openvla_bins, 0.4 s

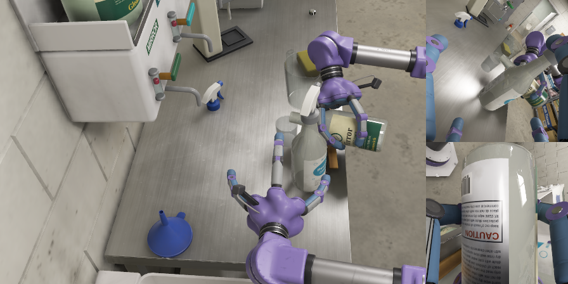R 358 6 1325, 16 98 -14, -91 9 -41, 61, tips 0 -54 177, 53 3 178, 1 26 172, -20 0 174. L 153 84 1160, 15 -56 82, -5 -83 -56, 195, tips 0 110 179, 110 0 179, 0 -110 179, -110 0 179. Camera 1093, -13 -67 -73

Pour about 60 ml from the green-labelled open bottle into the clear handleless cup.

128 127 126 126 130 125 59 128 128 128 128 128 128 128 128 128 128 128 128 128 128 128 128 128 128 255 128 128 128 128 128 128 128 128 128 128 128 128
